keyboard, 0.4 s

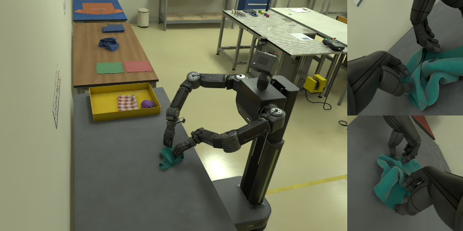R 57 1194 1437, -1 100 -1, -15 -1 -99, 39, tips 13 13 105, 18 65 105, 4 65 105, -11 66 102, -24 68 92. L 97 1200 1337, -29 95 -11, 89 31 32, 15, tips 13 -28 103, 17 -54 105, 3 -57 105, -11 -55 102, -23 -57 92. Base. Camera 1236, 4 56 83, 100 -6 0

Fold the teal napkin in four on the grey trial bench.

R> f9 L> a5 r1 s1 x7 thumb 0 -5 0 index 0 7 0 middle 0 4 0 ring 0 6 0 little 0 8 0
